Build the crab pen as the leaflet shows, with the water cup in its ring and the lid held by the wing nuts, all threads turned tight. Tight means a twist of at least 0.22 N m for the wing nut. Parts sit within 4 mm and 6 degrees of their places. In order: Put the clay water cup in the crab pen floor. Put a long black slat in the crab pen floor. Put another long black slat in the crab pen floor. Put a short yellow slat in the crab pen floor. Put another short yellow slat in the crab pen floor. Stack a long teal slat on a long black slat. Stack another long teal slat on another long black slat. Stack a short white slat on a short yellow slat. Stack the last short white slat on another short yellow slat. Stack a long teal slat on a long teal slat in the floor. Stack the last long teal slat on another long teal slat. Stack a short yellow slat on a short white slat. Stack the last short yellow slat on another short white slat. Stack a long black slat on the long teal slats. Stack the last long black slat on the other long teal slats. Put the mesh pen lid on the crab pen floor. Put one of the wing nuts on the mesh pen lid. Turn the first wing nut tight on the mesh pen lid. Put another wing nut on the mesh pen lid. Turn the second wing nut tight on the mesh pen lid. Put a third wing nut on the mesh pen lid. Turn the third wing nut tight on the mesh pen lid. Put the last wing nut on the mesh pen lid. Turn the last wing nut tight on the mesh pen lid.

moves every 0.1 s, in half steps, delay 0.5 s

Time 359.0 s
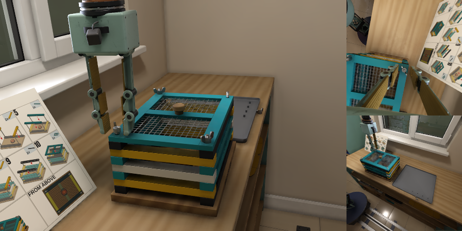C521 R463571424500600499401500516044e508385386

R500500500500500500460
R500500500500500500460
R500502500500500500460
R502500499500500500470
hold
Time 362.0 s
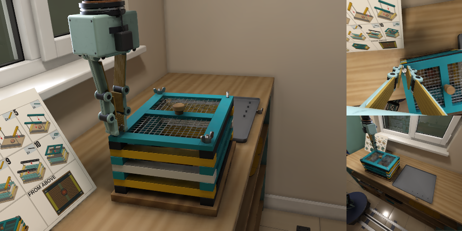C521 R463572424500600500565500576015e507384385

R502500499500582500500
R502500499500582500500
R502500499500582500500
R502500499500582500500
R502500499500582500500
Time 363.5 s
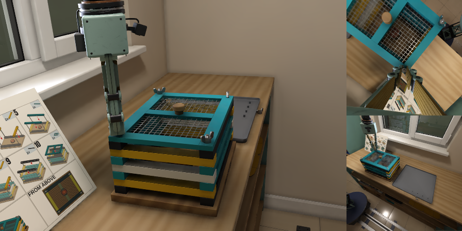C521 R463572424501600500514500401015e507385385

R500500500500428500500
R500500500500416500500
R502498499500416500500
R500498500500416500500
R498500501500414500500
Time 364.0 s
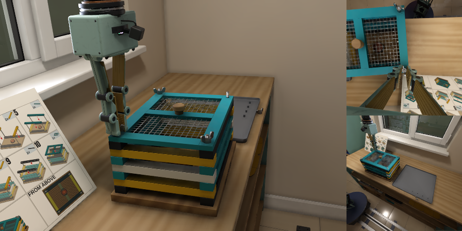C521 R463572424500600500451500413018e507385386

R500500500500416500500
R500500500500416500500
R500500500500416500500
R500500500500416500500
R500500500500416500500
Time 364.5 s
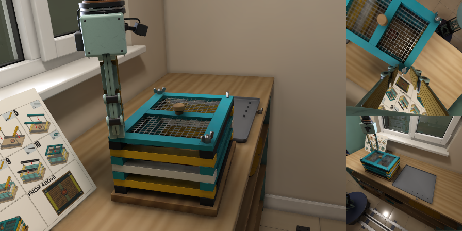C521 R464572424500600500529500404044e507385385

R500500500500416500500
R500500500500418500500
R500500500500420500500
R500500500500420500500
R500500500500420500500
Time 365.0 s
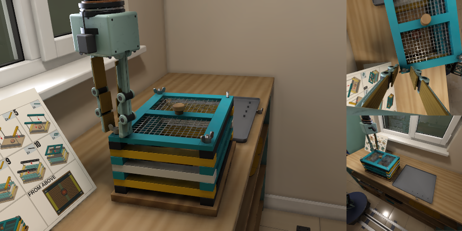C521 R464572424500600500584500445044e507385385

R500500500500420500500
R500500500500420500500
R500500500500420500500
R500500500500418500500
R500500500500418500500
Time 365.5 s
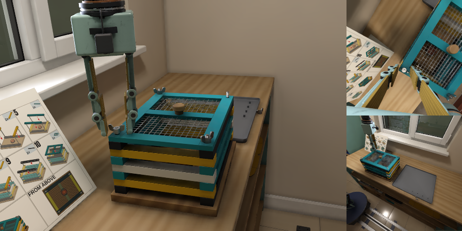C521 R464572424500600500598500518044e507384385

R498500501500420500500
R500500500500420500500
R500500500500420500500
R500500500500420500500
R500500500500418500500
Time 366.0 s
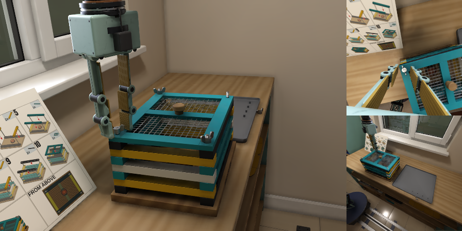C521 R464572424500600500560500580044e508384385

R500500500500416500500
R500500500500416500500
R500500500500416500500
R502500499500416500500
R500500500500416500500
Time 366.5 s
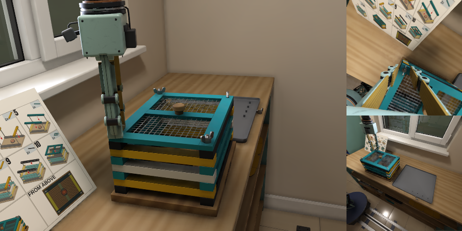C521 R463572424500600500482500598044e508385386

R500500500500416500500
R500500500500416500500
R500500500500416500500
R500500500500418500500
R500500500500418500500
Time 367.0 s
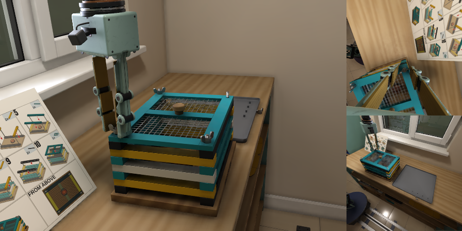C521 R464572424500600500418500557044e507385386

R500500500500416500460
R500500500500428500460
R500500500500448500460
R500500500500470500500
R500500500500488500466
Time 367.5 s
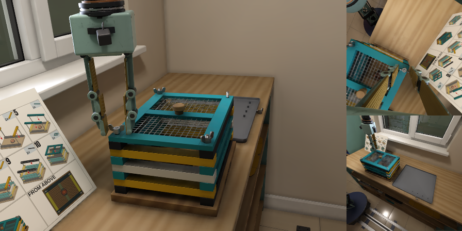C521 R463572424500600500401500483044e507385385

hold
hold
hold
hold
R500498500500534500500
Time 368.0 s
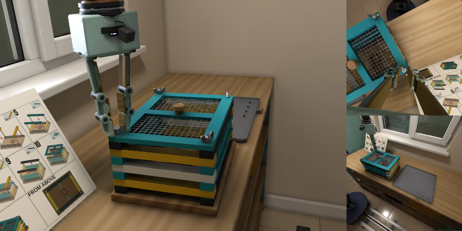C521 R463572424500600500421500439022e507385385

R500500500500568500500
R500500500500582500500
R500500500500582500500
R500500500500582500500
R502500499500584500500
R502500499500584500500
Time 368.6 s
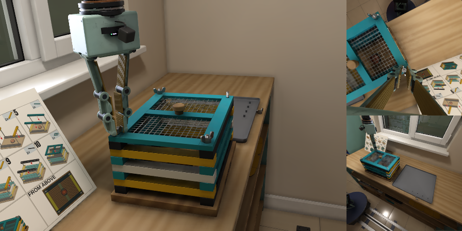C521 R463572424500600500416500446015e507385385

R500498500500582500500
R500498500500582500500
R500500500500582500500
R502500499500582500500
R500500500500582500500
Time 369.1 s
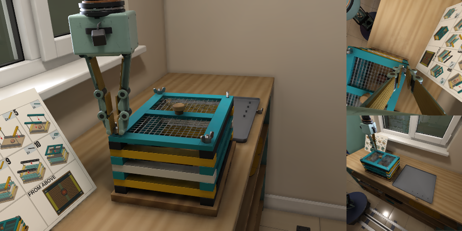C521 R463572424500600500402500519015e507385386

R500500500500582500500
R500500500500584500500
R502500499500584500500
R502500499500582500500
R502500499500582500500
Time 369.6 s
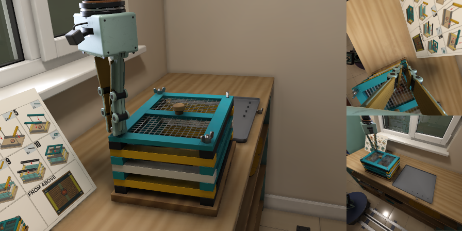C521 R463572424500600500449500586015e507385386

R500500500500582500500
R500500500500582500500
R500500500500582500500
R502498499500582500500
R500498500500582500500
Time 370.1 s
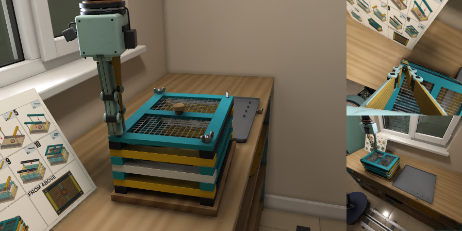C521 R463572424499600500515500599015e508385386

R502500499500584500500
R500500500500584500500
R500500500500582500500
R500500500500582500500
R500500500500584500500
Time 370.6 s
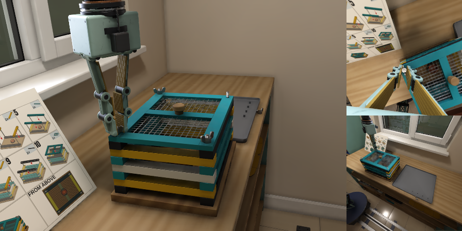C521 R463572424500600500579500561015e507384385

R500500500500584500500
R500500500500582500500
R500500500500582500500
R500500500500582500500
R500500500500582500500
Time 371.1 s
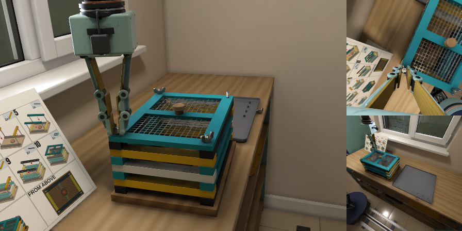C521 R463572424500600501599500489015e507385385

R500500500500584500500
R500498500500584500500
R500498500500582500500
R502500499500582500500
R500500500500582500500
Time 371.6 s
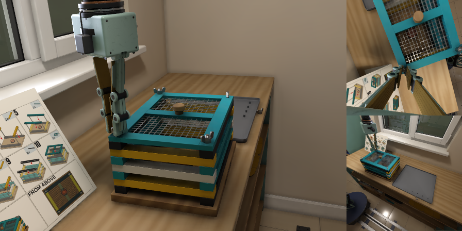C521 R463572424500600501558500419015e507385385

R500500500500582500500
R500500500500572500529
R502498499500514500500
R502498499500452500500
R500500500500420500500
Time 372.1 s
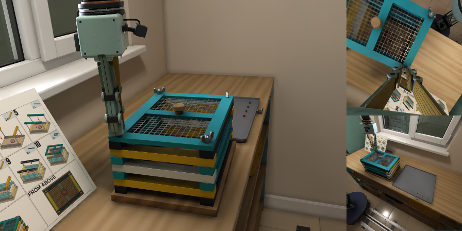C521 R463572424501600500493500400015e507385385

R498502501500414500500
R500500500500416500500
R500498500500416500500
R500500500500416500500
R500500500500416500500
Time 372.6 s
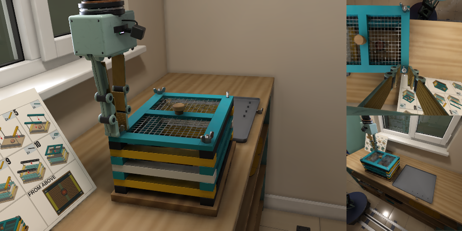C521 R464572424501600500465500406035e507385385

R500500500500416500500
R500500500500416500500
R500500500500416500500
R500500500500416500500
R500498500500418500500
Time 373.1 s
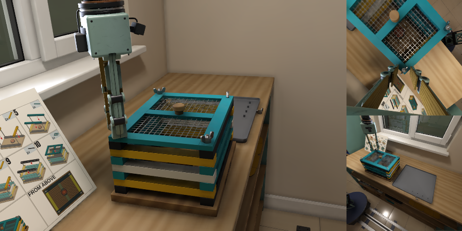C521 R463572424500600500542500409044e507385385

R498500501500418500500
R500500500500420500500
R500500500500420500500
R500500500500420500500
R500500500500420500500
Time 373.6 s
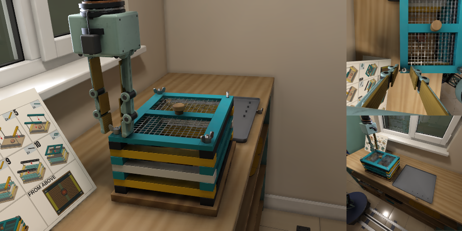C521 R464572424500600501594500465044e507384385

R500500500500420500500
R500500500500420500500
R500500500500418500500
R500500500500418500500
R500500500500420500500
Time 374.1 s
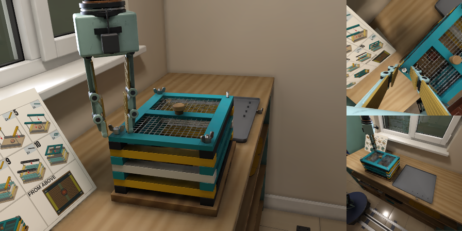C521 R463572424500600500592500538044e508384385

R500500500502420499500
R500500500502420499500
R500500500500418500500
R501500502500418500500
R500500500500416500500
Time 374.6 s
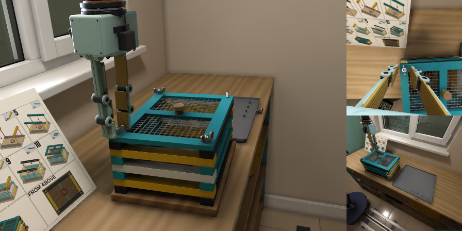C521 R463572424499600500541500591044e508384386

R499498498500416500500
R500498500500416500500
R501500502500416500500
R500502500500416500500
R500500500500416500500
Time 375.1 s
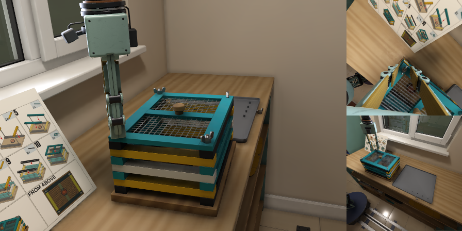C521 R464572424500600500468500595044e508384386

R500500500500416500500
R500500500500418500500
R500500500500418500500
R500500500500416500500
R500500500500418500460
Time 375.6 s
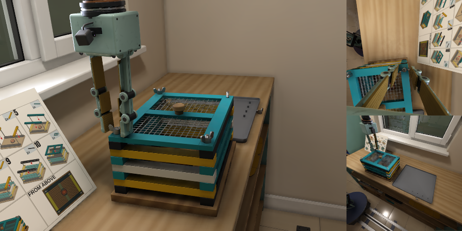C521 R464572424500600500411500545044e508385386

R500500500500436500460
R502500499500458500460
R502500499500478500465
hold
R500500500
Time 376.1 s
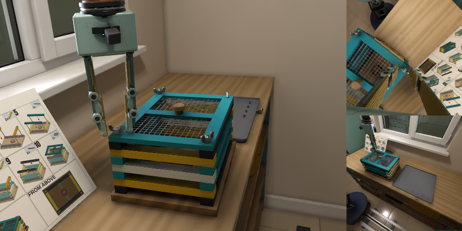C521 R464571424500600500405500470044e507385386

hold
hold
hold
R500500500500534500500
R500500500500568500500
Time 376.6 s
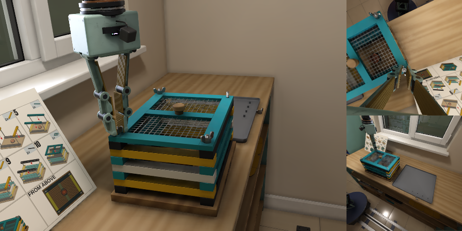C521 R463572424500600500422500438015e507385385

R500500500500582500500
R500500500500584500500
R500500500500584500500
R500500500500582500500
R500500500500582500500
R500500500500582500500
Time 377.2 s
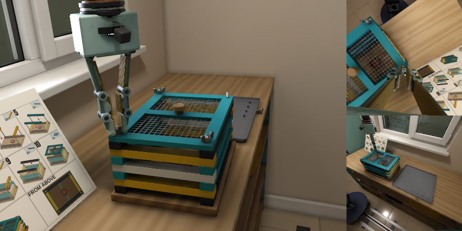C521 R463572424500600500409500459015e507385385

R500500500500582500500
R500500500500582500500
R500500500500584500500
R500500500500584500500
R502500499500582500500
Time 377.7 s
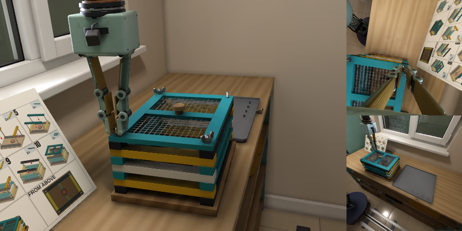C521 R463572424500600500406500534015e507385386

R502500499500582500500
R502500499500582500500
R502500499500584500500
R502500499500582500500
R502500499500582500500
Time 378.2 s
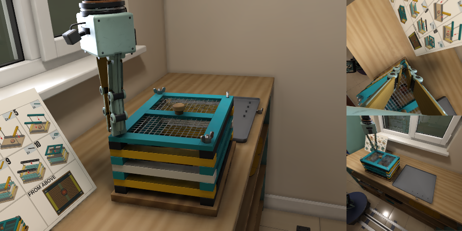C521 R463572424500600500456500590015e507385385

R502500499500582500500
R502500499500584500500
R502500499500584500500
R502500499500582500500
R502500499500582500500
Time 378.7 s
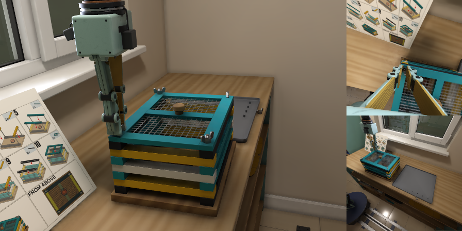C521 R463572424500600500530500595015e507384385

R502500499500582500500
R502500499500584500500
R502500499500584500500
R502500499500582500500
R500500500500582500500
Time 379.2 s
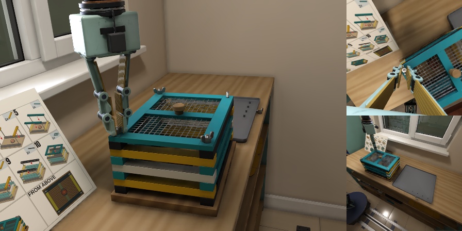C521 R463572424500600500588500548015e507385385

R500500500500582500500
R500500500500582500500
R500500500500582500500
R500500500500584500500
R500500500500584500500
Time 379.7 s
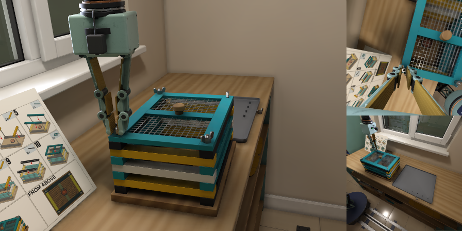C521 R463572424500600500597500474015e507385385

R500500500500582500500
R500500500500582500500
R500500500500582500500
R500500500500582500500
R500500500500584500500
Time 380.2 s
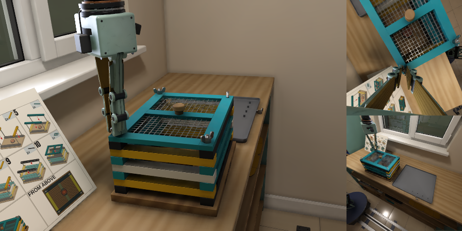C521 R463572424500600500552500414015e507385385

R500500500500572500529
R500500500500514500500
R500500500500452500500
R500500500500420500500
R500500500500414500500
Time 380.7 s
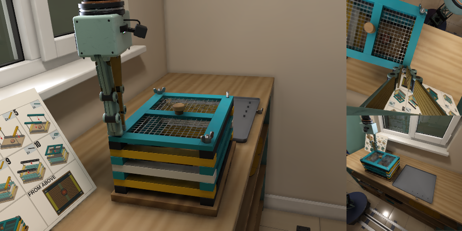C521 R463572424500600500478500402015e507385385

R500500500500416500500
R500500500500416500500
R500500500500416500500
R500498500500416500500
R500498500500416500500
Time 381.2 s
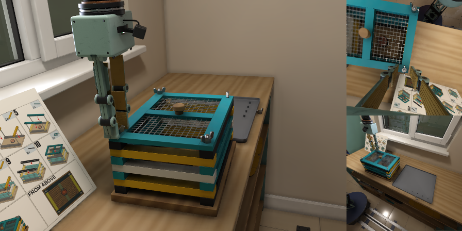C521 R463572424500600500481500402044e507385385

R500500500500416500500
R500500500500416500500
R500500500500416500500
R500500500500418500500
R500500500500418500500
